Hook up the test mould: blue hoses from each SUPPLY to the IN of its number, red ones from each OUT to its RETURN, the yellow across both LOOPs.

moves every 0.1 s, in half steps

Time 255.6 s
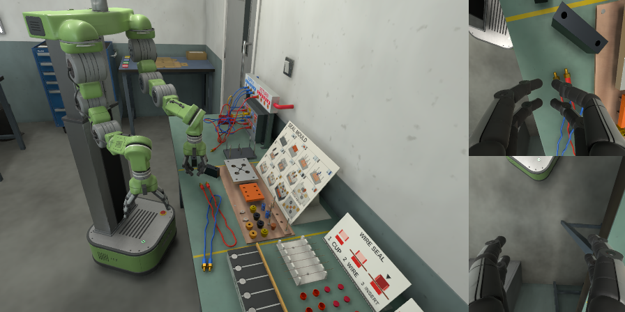C531 R435679435500600500593500536126t518426647i518574647m482574647r482426647e385634491 L473670486500600501600500507013t518514646i518485647m482486646r482514647e429611549

B515475500
B519467500
B523460500
B527454500
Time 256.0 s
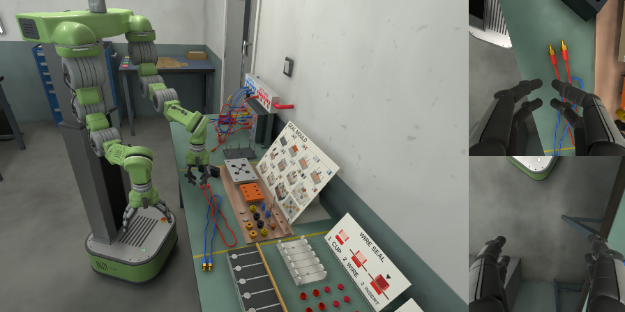C531 R440680417500600500593500536126t518426647i518574647m482574647r482426647e389634476 L478671468500600501600500507013t518514646i518485647m482486646r482514647e434611534

B530450499
B531447499
B532445500
B533444500
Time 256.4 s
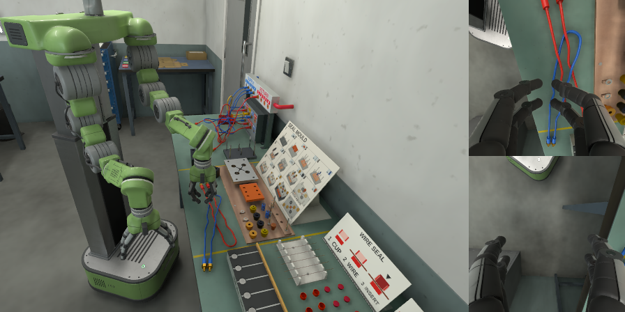C531 R448680390500600500593500536126t518426647i518574647m482574647r482426647e397634450 L486671441500600501600500507013t518514646i518485647m482486646r482514647e442611508

B532445500
B531447500
B529451500
B526456500
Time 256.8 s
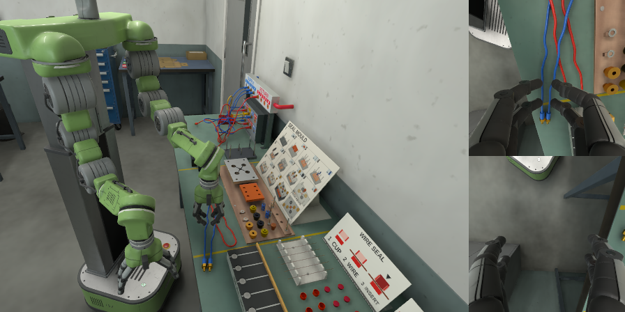C531 R456680364500600500593500536126t518426647i518574647m482574647r482426647e405634424 L494671415500600501600500507013t518514646i518485647m482486646r482514647e450611482

B522462500
B518468500
B514476500
B509485500
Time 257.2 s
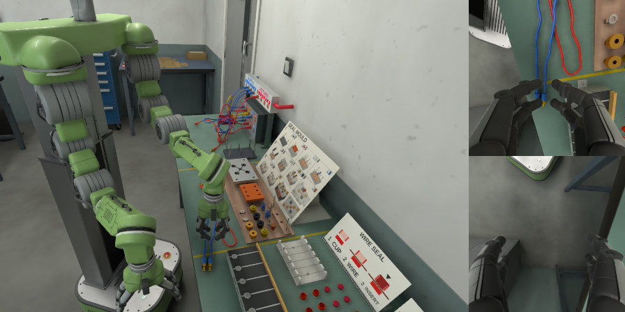C531 R460680350500600500593500536126t518426647i518574647m482574647r482426647e409634408 L498671401500600501600500507013t518514646i518485647m482486646r482514647e454611466

B504493500
hold
hold
hold
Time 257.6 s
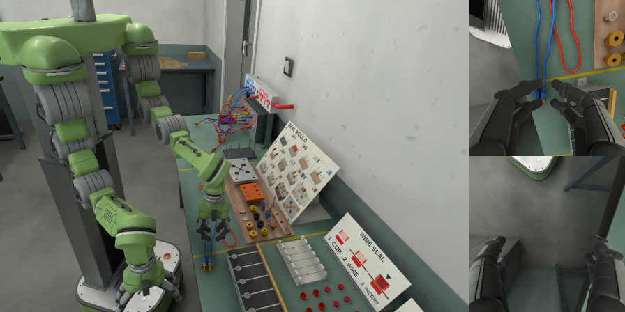C531 R460680350500600500593500536126t518426647i518574647m482574647r482426647e410634406 L498671401500600501600500507013t518514646i518485647m482486646r482514647e455611464

hold
hold
hold
hold
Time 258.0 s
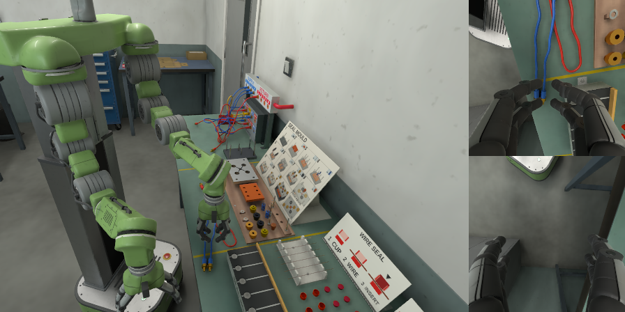C531 R460680349500600500593500536126t518426647i518574647m482574647r482426647e410634406 L498671400500600501600500507013t518514646i518485647m482486646r482514647e455611464

hold
hold
L498514502500502500500
L498534500
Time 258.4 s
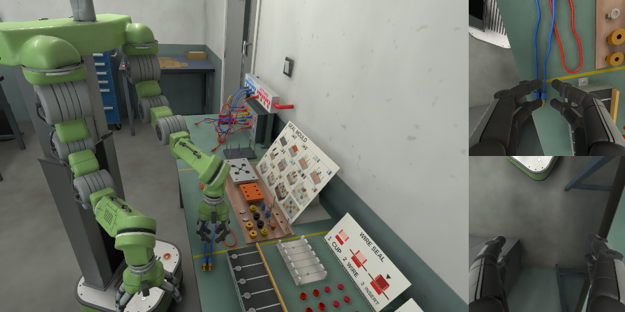C531 R460680350500600500593500536126t518426647i518574647m482574647r482426647e410634406 L498673400500600501600500506013t518514646i518485647m482486646r482514647e455612464

L498552498500504500500
L498560498500506500500
L498552500
L498540502498502500500
